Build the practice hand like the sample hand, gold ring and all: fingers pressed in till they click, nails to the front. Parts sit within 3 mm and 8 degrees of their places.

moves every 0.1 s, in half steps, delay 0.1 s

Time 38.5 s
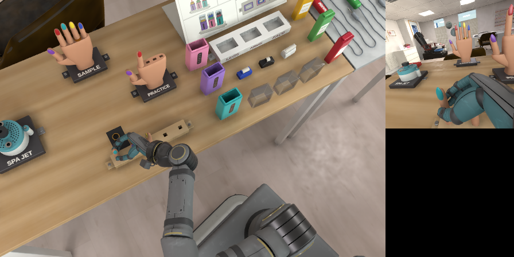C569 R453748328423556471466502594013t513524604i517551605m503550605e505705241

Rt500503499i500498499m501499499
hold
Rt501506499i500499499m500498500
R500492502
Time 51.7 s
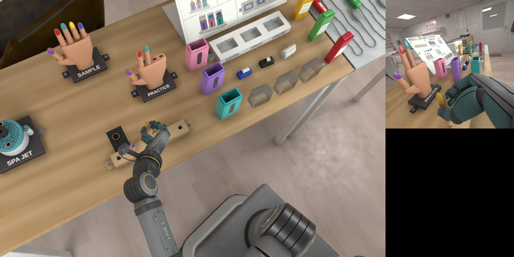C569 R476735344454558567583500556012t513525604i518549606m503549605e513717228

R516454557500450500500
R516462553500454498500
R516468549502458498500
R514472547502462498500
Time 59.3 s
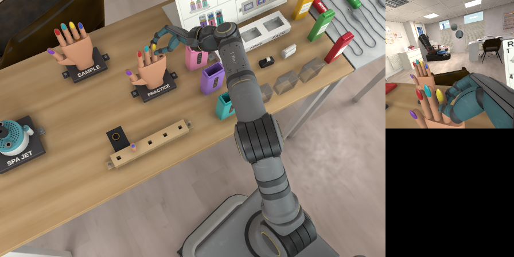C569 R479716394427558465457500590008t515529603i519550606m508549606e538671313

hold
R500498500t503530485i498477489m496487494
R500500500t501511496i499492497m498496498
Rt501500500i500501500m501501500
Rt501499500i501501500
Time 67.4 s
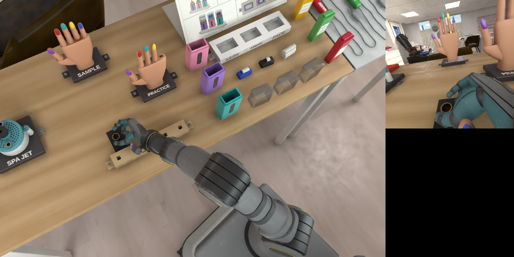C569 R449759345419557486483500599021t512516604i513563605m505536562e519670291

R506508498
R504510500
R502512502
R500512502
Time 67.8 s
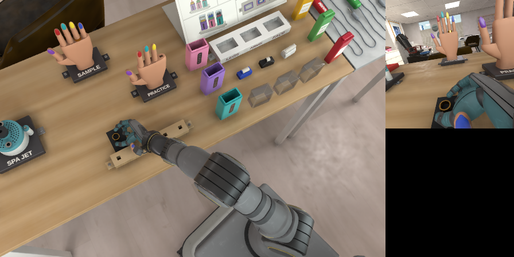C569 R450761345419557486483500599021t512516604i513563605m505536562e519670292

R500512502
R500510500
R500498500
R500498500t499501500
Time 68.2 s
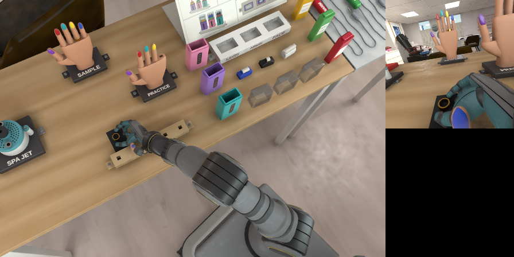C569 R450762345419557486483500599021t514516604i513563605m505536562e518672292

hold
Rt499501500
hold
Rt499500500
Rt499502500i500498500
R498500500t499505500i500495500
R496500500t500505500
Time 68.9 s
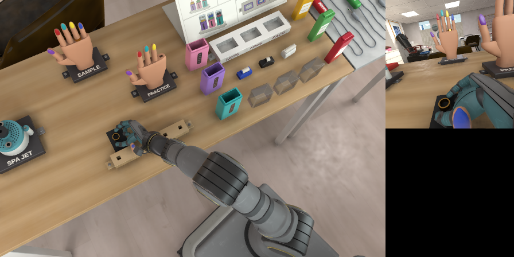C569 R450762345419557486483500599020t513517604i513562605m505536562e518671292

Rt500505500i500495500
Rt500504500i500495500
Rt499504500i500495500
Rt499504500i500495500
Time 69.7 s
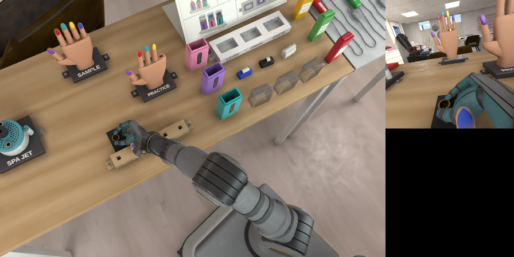C569 R449762345419557486483500599010t513522604i513554605m505537562e518671292

R504468504m500500497
R506458506m500500498
R511444515m500500498
R516432523
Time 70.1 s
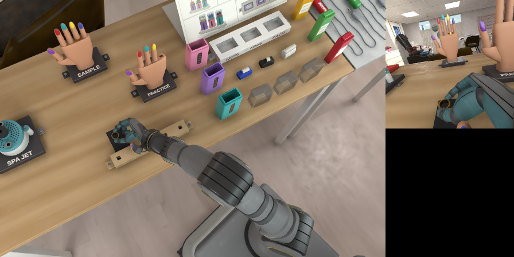C569 R450757345419557486483500599010t513523605i513554606m505537558e520669291

R527412536
R535396547
R542384557
R545378564
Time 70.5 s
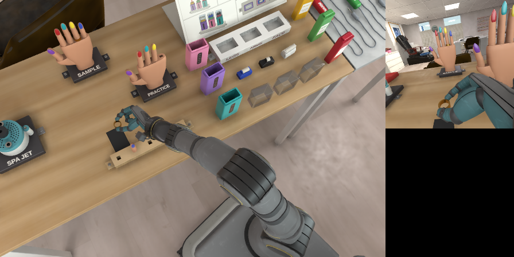C569 R453743351419557486483500599010t513523605i513555606m505537558e529662291

R549378568
R551380572
R552382576
R554386580
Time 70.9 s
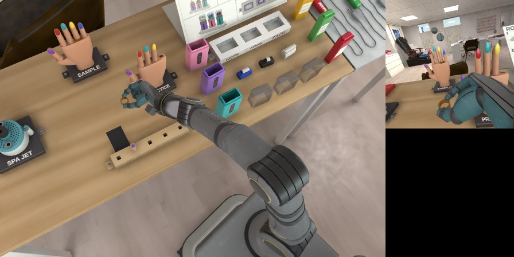C569 R461724361419557486483500599010t513523605i513555606m505537557e542656290

R556392585
R559400589
R559416593
R557432595e488514531
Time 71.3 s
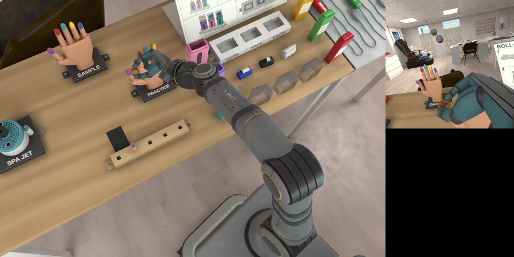C569 R470707375419557487483499599010t513523605i513555606m505537557e548654291

R549458590
R540482577
R529502562
R520512548
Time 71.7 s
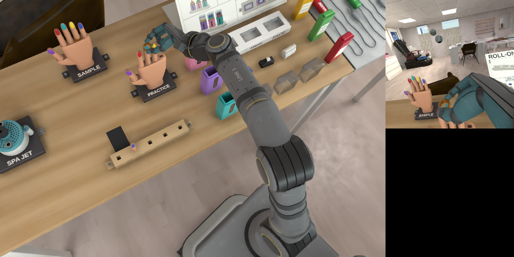C569 R477700388419557486483500599010t513523605i513555606m505537557e546657296

R512512529t502505499
hold
hold
hold
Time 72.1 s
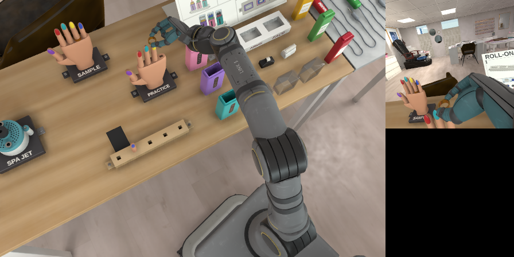C569 R479702393419557486483500599010t514523605i513554606m505537557e544659301

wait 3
R498500500
hold
hold
R502504502
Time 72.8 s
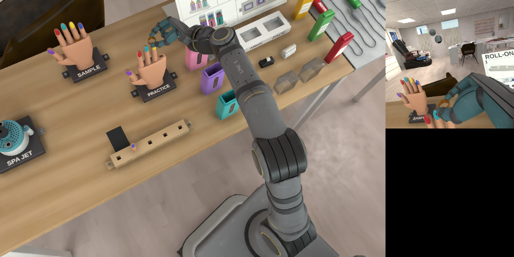C569 R479702393419557487483499599010t514523605i513554606m505537557e544659301

R504510504
R504518504
R502524504t499505499
R500532502
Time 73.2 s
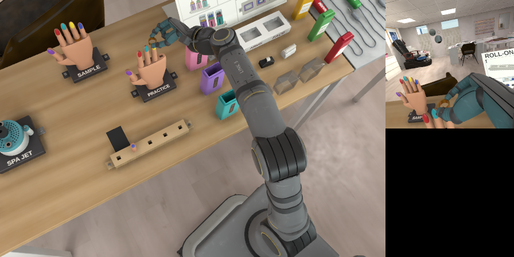C569 R479704394419557487483499599010t514523605i513554606m505537557e544660301

R500540502
R500554502
R500564502
R500572502
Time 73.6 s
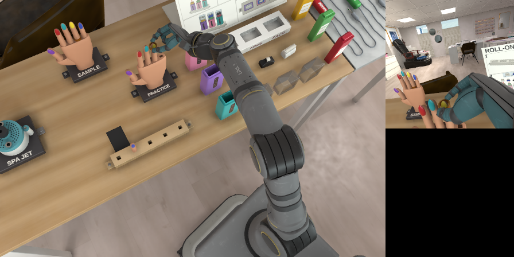C569 R479710394419557486483499599010t513523605i513554606m505537557e544661303

R500572500
R500560500
R500546500
R500530500
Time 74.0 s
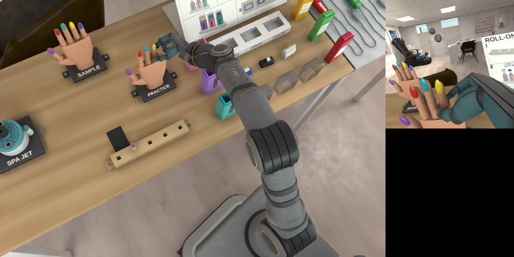C569 R479721394419557487483500599010t513523605i513554606m505537557e542663306

R500520498
hold
hold
hold
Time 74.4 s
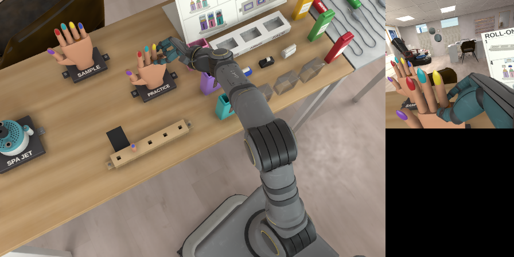C569 R479724394419557487483500599010t513523605i513555606m505537557e542664307

hold
R500502500t501504499i500496499
Rt500501500i500499500
Rt500499500i500501500
Rt500498500i500501500
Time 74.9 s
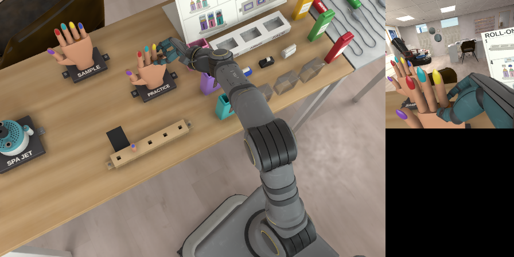C569 R479725394419557487483500599010t513523605i513555606m505537557e542664308

Rt500498500i500502500
Rt500497500i500502500
R506496502t500495500i500506500m500500501
R514490503m500500502
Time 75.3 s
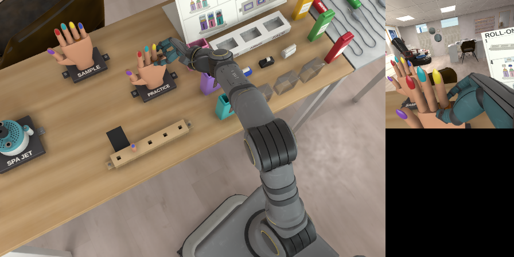C569 R479725394419557486483500599014t513520605i513558606m505537557e542664308

R522484506m500500504
R530482506i500501500
R537484515
R541492519m500500501
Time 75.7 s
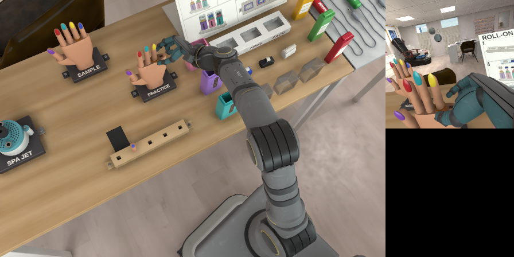C569 R483723394419557487483500599020t513517605i513562606m505536561e543664307

R529506510498500500500m500500501
R512518497
R501518490
hold
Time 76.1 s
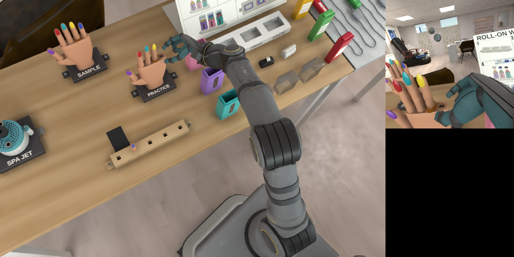C569 R487724395419557486483500599020t513517605i513562606m505536562e544664308

hold
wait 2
Ri500501500m500500501
Rt499494501i500508501m499501510
Rt499484501i502517501m498512530
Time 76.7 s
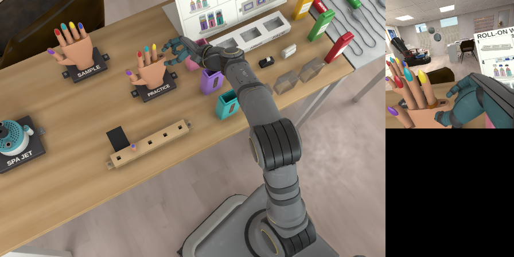C569 R487725395419557486483500599020t513516605i513563606m505536563e544664308

Rt500477499i504522499m498531539
Rt500479497i504518497m498549531
Ri503510497m500538514
Rm500524502
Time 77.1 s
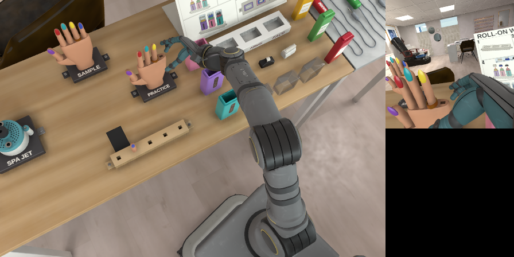C569 R487725395419557486483500599073t512494604i517586605m503573605e544664308

Rm501511499
hold
Rm500503500
hold
hold
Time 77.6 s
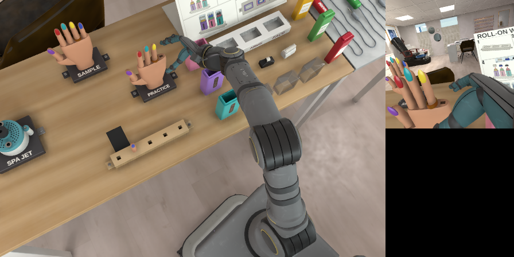C569 R487725395419557486483500599080t512490603i517586605m503590605e544664308

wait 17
R520502498500500502500t500505502i501500500m500498500
R537506491500500506500t500513502i500494500m500493500
R547514467499500510500t500516501i500490500m500488500
R537522439497500514500i500491499m500488500
R517530413497500518500t500509499i500491499m500488500
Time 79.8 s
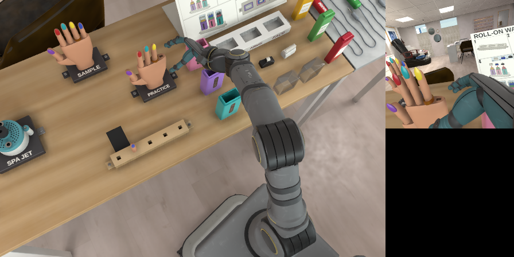C569 R491725393418555486483500599068t512501605i518579606m503583605e546663307

R494536397496500520500t500510500i500489500m500488500
R476538392497500518500t500513500i500487500m500488500
R464538391497500516500t500506500i500488500m500488500
R456536390t500504500i500495500m500495500
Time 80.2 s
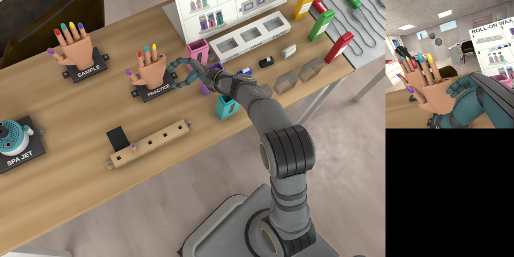C569 R492730379413547486484500599041t512513605i518566605m503568605e548659302

R452536392t500503500i500496500m500495500
R450534392500500496500m500497500
R448534394501500490500t501500500i500499500m500499500
R446532394503498484500t501505499i500496499m500498499
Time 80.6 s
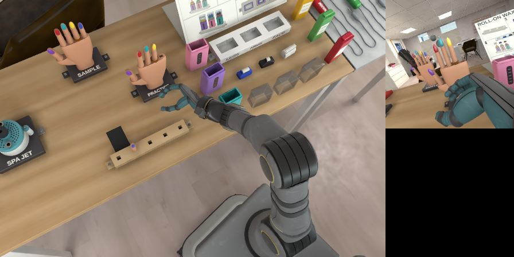C569 R484736361411543485484500599029t512518605i518559605m503560605e547657297

R444532395503498482500t500501500i500499500m500499500
R445530404503498482500t500505499i500497499m500498499
R446530414501500482500t499500500i500502500m500499500
R451528432501500486500t500499500
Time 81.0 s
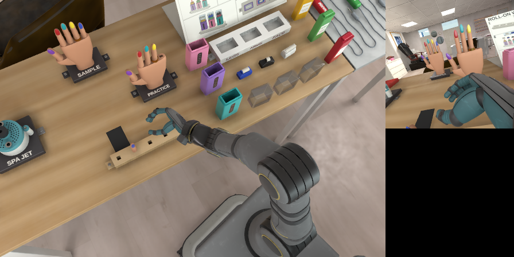C569 R476741345415551486483500599024t513521604i518557605m504559605e546655291

R456524448501500488500i500502501m500500501
R462524467
R467520481
R473518492
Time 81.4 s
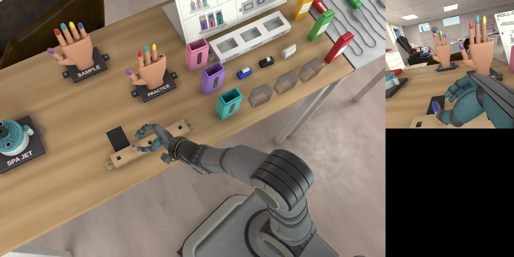C569 R468746335419557486483500599026t513520604i518559605m504558605e543655288

R478516496
hold
hold
hold
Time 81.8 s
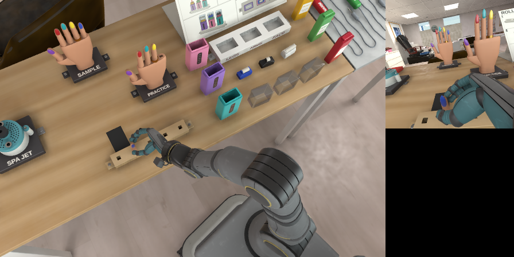C569 R464749333419557486483500599026t513520604i518559606m504558606e539657289

hold
Rt500502501i500496500m500497500
Rt500504501i500494500m500494500
Rt500505500i500494500
Rt500506500i500494500m500494500
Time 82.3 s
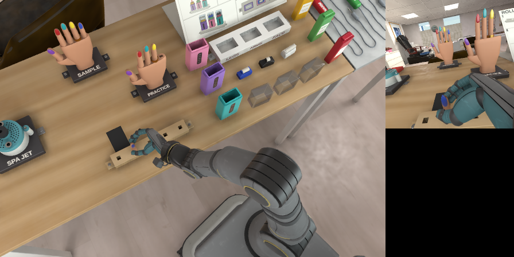C569 R464749333419557486483500599022t513521605i518556606m504556606e539657290

Rt500506500i500494500m500494500
Rt500505500i500494500m500494500
Rt500501500i500493500
Rt500505499i500497499m500498499
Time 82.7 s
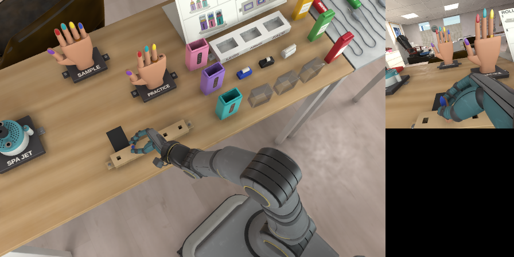C569 R464749333419557486483500599010t513526605i518549606m503550606e539657290

R500498500t500506498
R500490500
R500480502
R502466502
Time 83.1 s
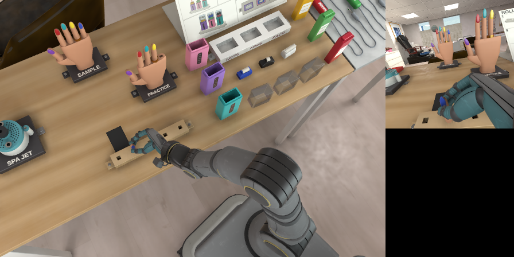C569 R464748333419557486483500599010t513526605i518549606m503549606e539657289

R503456508
R510446523
R521440544
R531432571500500498500
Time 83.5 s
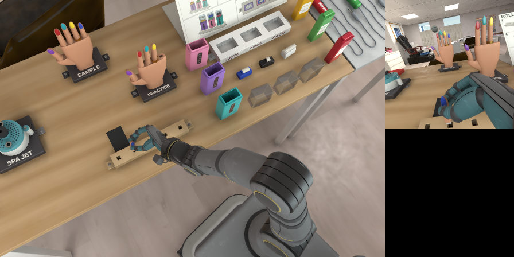C569 R465742334419557486483500599010t513527605i518549606m503549606e544654286

R541426591
R548422608500502496500
R551422616
R553424622500504496500
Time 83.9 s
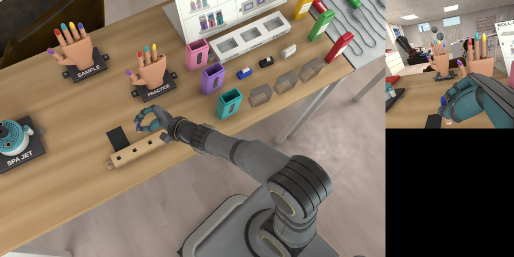C569 R470731347420558486483500599010t513527605i518549606m503549606e551652285

R553428624
R550432628500504496500
R546438628
R540444627500502496500
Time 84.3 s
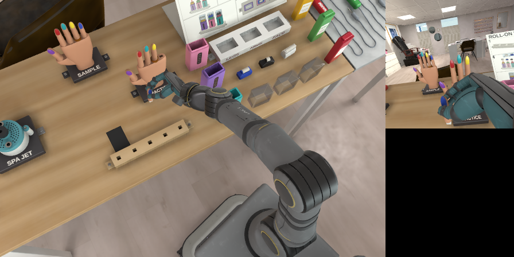C569 R478719366420559488485500599010t513527605i518549606m503549606e553653288

R535454623
R524466608
R513480591500502498500
R501494570
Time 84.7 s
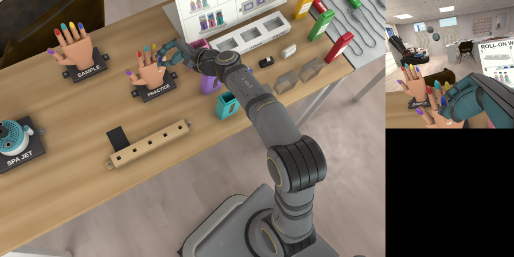C569 R484711386421560488486500599010t513527605i518549606m503549606e550656297

R494504552
R492506531
hold
hold
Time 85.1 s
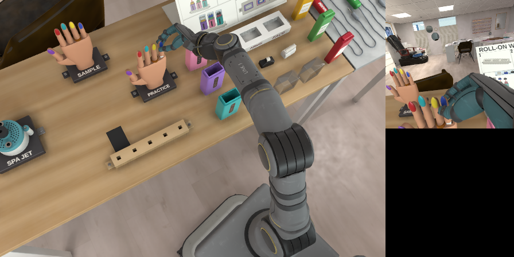C569 R484711395421561489486500599010t513527605i518549606m503549606e548660304

hold
hold
R500502502
R502504504502500502500
R502508504
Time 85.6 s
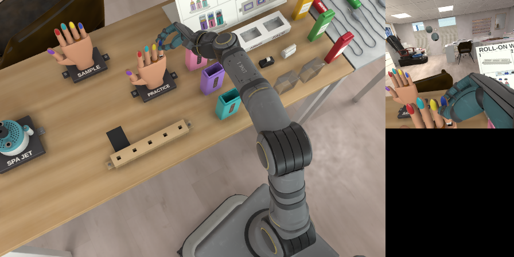C569 R483711396421561489486500599010t513527605i518549606m503549606e547661304

R502508504
R500508502
R500508500
R500508500
